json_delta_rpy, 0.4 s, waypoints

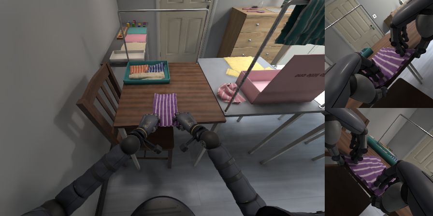R 516 -109 786, 47 23 -85, 76 38 52, 21, tips 15 28 124, 21 63 126, 4 65 126, -13 62 122, -28 64 109. L 516 -4 787, 47 -25 -85, -75 40 -53, 19, tips 15 -30 124, 21 -65 125, 4 -63 125, -13 -63 122, -28 -66 109. Base. Head -4 48. Camera 129 -5 1347, 67 -5 -74, -7 -100 0

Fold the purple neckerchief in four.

{"right": {"position": {"x": -1.5, "y": 1.3, "z": 2.4}, "rotation": {"roll": -0.3, "pitch": 0.9, "yaw": 0.0}, "grip": 0.06, "thumb": {"thumb_x": 0.1, "thumb_y": 7.7, "thumb_z": 0.0}, "index": {"index_x": 0.0, "index_y": -6.4, "index_z": 0.1}, "middle": {"middle_x": 0.0, "middle_y": -8.9, "middle_z": -0.4}, "ring": {"ring_x": 0.0, "ring_y": -5.6, "ring_z": 0.0}, "little": {"little_x": 0.0, "little_y": -4.8, "little_z": 0.0}}, "left": {"position": {"x": -1.2, "y": -1.8, "z": 2.3}, "rotation": {"roll": 0.5, "pitch": 0.8, "yaw": 0.0}, "grip": 0.06, "thumb": {"thumb_x": 0.1, "thumb_y": -6.9, "thumb_z": 0.0}, "index": {"index_x": 0.0, "index_y": 7.9, "index_z": 0.1}, "middle": {"middle_x": 0.0, "middle_y": 6.5, "middle_z": 0.1}, "ring": {"ring_x": 0.0, "ring_y": 6.6, "ring_z": 0.0}, "little": {"little_x": 0.0, "little_y": 6.5, "little_z": 0.1}}, "base": {"forward": 0.1, "left": 0.0, "turn_left": 0.0}}
